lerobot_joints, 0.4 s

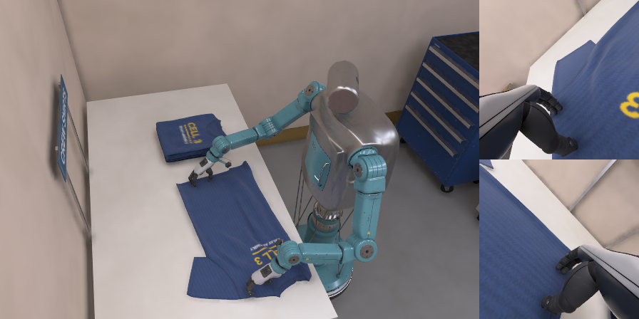R joints 38 19 -27 76 21 -61 14, 600 -211 816, 1 0 -100, 99 14 1, 57, tips 15 11 124, 21 83 125, 4 83 125. L joints 11 33 -3 99 22 -65 19, 494 383 816, 1 0 -100, -99 -17 -1, 59, tips 15 -9 124, 21 -83 125, 4 -83 125. Torso joints 331. Base. Camera 825 1092 2258, -21 -68 -70, -96 26 4
{"right_j1.pos": 37.6, "right_j2.pos": 18.8, "right_j3.pos": -27.5, "right_j4.pos": 76.3, "right_j5.pos": 20.6, "right_j6.pos": -61.3, "right_j7.pos": 14.0, "right_grip.pos": 60, "right_thumb_x.pos": 15.1, "right_thumb_y.pos": 11.1, "right_thumb_z.pos": 124.1, "right_index_x.pos": 21.1, "right_index_y.pos": 83.3, "right_index_z.pos": 125.4, "right_middle_x.pos": 4.0, "right_middle_y.pos": 83.5, "right_middle_z.pos": 125.1, "left_j1.pos": 11.3, "left_j2.pos": 32.9, "left_j3.pos": -3.3, "left_j4.pos": 99.1, "left_j5.pos": 22.2, "left_j6.pos": -65.2, "left_j7.pos": 18.9, "left_grip.pos": 61, "left_thumb_x.pos": 15.1, "left_thumb_y.pos": -9.1, "left_thumb_z.pos": 124.3, "left_index_x.pos": 20.9, "left_index_y.pos": -82.6, "left_index_z.pos": 125.2, "left_middle_x.pos": 4.0, "left_middle_y.pos": -83.1, "left_middle_z.pos": 125.3, "t1.pos": 331.3, "forward.pos": 0.0, "left.pos": 0.0, "turn_left.pos": 0.0}

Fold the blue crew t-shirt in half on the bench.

{"right_j1.pos": 37.7, "right_j2.pos": 18.7, "right_j3.pos": -27.6, "right_j4.pos": 75.8, "right_j5.pos": 20.7, "right_j6.pos": -61.2, "right_j7.pos": 13.9, "right_grip.pos": 46, "right_thumb_x.pos": 15.1, "right_thumb_y.pos": 17.3, "right_thumb_z.pos": 124.2, "right_index_x.pos": 21.1, "right_index_y.pos": 75.7, "right_index_z.pos": 125.4, "right_middle_x.pos": 4.1, "right_middle_y.pos": 75.9, "right_middle_z.pos": 125.1, "left_j1.pos": 11.4, "left_j2.pos": 32.8, "left_j3.pos": -3.4, "left_j4.pos": 98.6, "left_j5.pos": 22.2, "left_j6.pos": -65.1, "left_j7.pos": 18.8, "left_grip.pos": 47, "left_thumb_x.pos": 15.1, "left_thumb_y.pos": -15.0, "left_thumb_z.pos": 124.3, "left_index_x.pos": 20.9, "left_index_y.pos": -75.1, "left_index_z.pos": 125.3, "left_middle_x.pos": 4.0, "left_middle_y.pos": -75.5, "left_middle_z.pos": 125.2, "t1.pos": 331.0, "forward.pos": 0.0, "left.pos": 0.0, "turn_left.pos": 0.0}
